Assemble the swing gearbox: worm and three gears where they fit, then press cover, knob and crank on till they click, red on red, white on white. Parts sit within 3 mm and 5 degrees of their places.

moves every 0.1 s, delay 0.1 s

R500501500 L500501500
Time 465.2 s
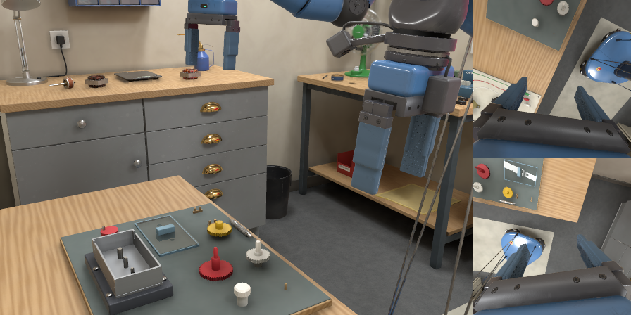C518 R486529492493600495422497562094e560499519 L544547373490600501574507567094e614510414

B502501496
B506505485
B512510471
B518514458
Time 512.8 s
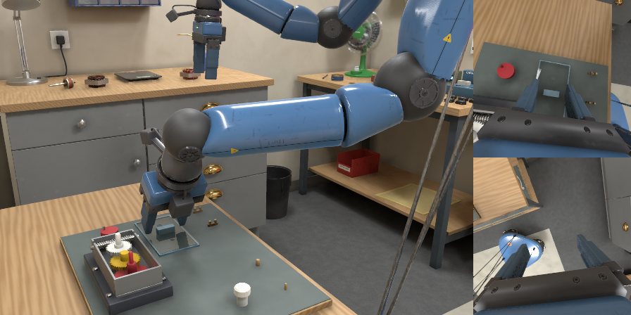C518 R479541547492600500464497593094e558511533 L467591435472583549587500549052e562526414

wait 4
L501500501500500500460
L501500501500500500460
L501500501500500500460
hold
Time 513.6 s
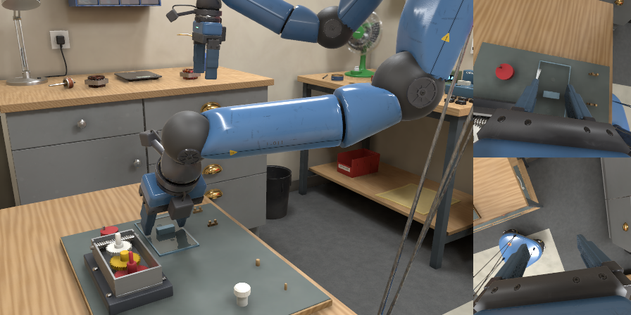C518 R479541547492600500464497593094e558511533 L466591436472583549587500549052e562526414

L502500500499500500460
L502500500499500500465
L501500501500500500500
hold
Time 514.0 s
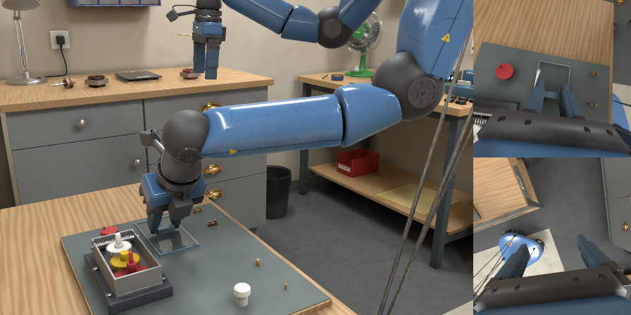C518 R479541547492600500464497593094e558511533 L466591436473583549587500549030e562526414

hold
hold
L501495500
L501489499
L501482495
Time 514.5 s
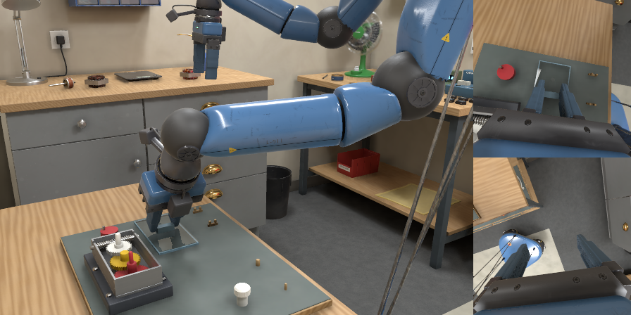C518 R479541547492600500464497593094e558511533 L466590435472583549587500549030e562526414

L499476491
L497473484
L494473477
L492477470
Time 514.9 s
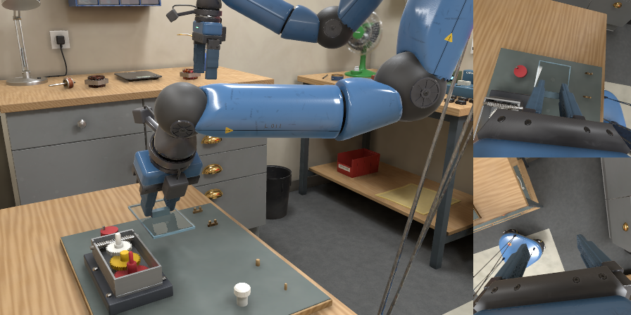C518 R479541547492600500464497593094e558511533 L465579429472583549587500550030e562526413

L491483464
L491489461
L491495461500499500500
L492500465
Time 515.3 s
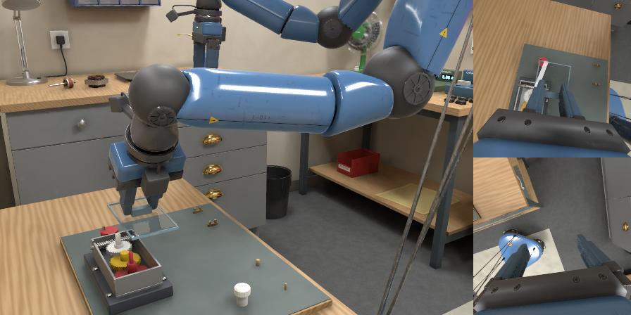C518 R479541547492600500464497593094e558511533 L461573413473583549587500550030e556524408

L494501472
L496502481
L498502488
L500501494
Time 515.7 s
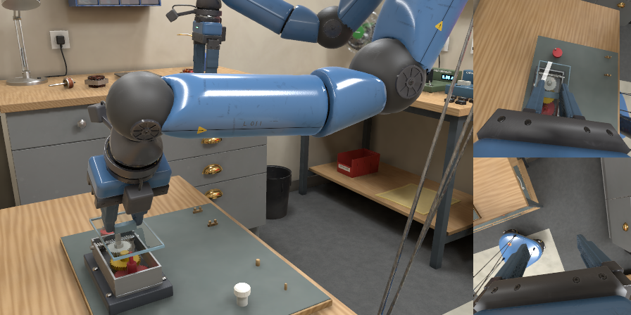C518 R479541547492600500464497593094e558511533 L457573401472583549587499550030e549520402

L501500499
hold
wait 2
L501505502
L501511502
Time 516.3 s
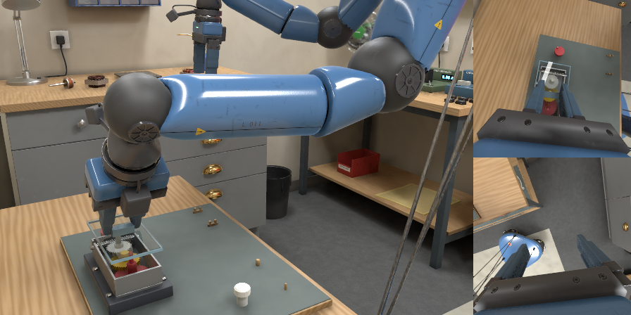C518 R479541547492600500464497593094e558511533 L457573400472583549586500550030e549520402

L501512501
L502511501
L502510501
L502508501
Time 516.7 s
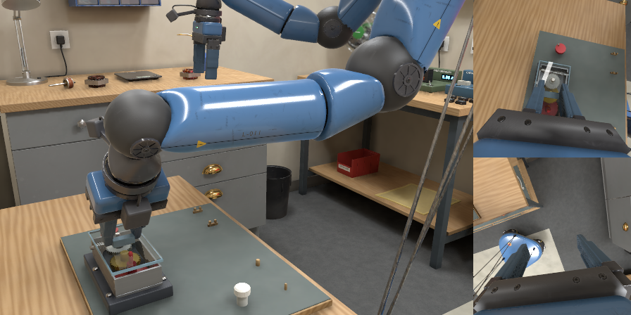C518 R479541547492600500464497593094e558511533 L457578401472583549587500550030e549520402

L501504501
hold
hold
hold
